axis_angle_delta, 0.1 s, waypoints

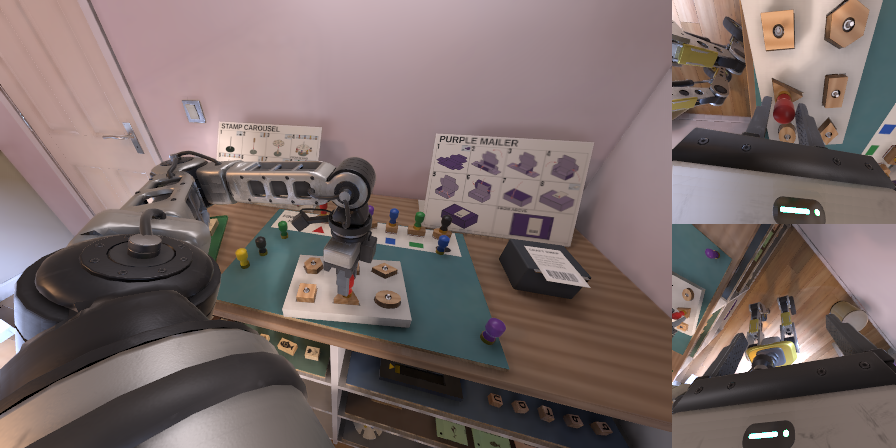R 301 -160 394, 0 0 -100, 0 -100 0, 110. L 306 281 93, 0 0 -100, 89 45 0, 34. Base. Head 50 35. Camera 97 67 438, 53 63 -57, 76 -64 0

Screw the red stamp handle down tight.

right position: 0.0 0.0 -0.1
left position: 0.0 0.0 0.0; rotation: 0.00 0.00 1.00 27.5
base: -0.1 0.0 0.0
